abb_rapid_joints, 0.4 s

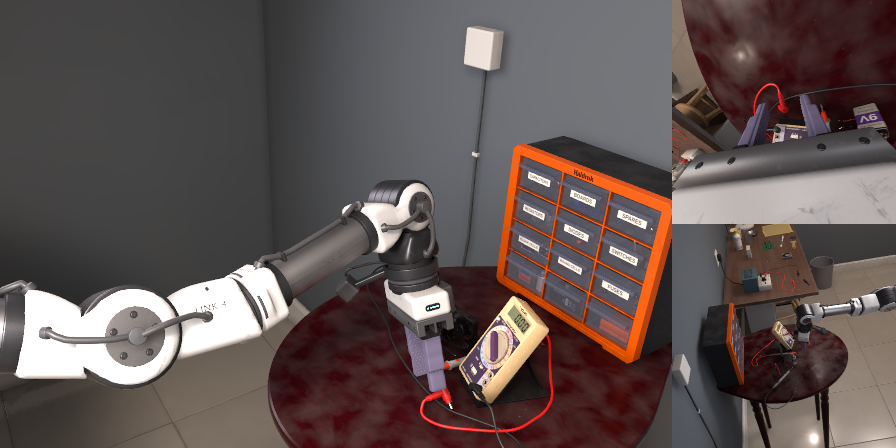R joints -33 65 -34 41 12 -101 23, 786 438 783, 24 -21 -95, -44 84 -30, 44. Torso joints 612. Camera 813 -228 1320, -20 87 -44, 97 22 1
MoveAbsJ [-33.0,64.5,-34.3,41.1,12.1,-101.3,23.0], vmax, fine, tool0;
g_MoveTo 44.3;
Set_torso [612.0];

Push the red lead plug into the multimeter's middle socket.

MoveAbsJ [-30.9,62.0,-34.8,44.4,12.4,-100.7,19.7], vmax, fine, tool0;
g_MoveTo 39.3;
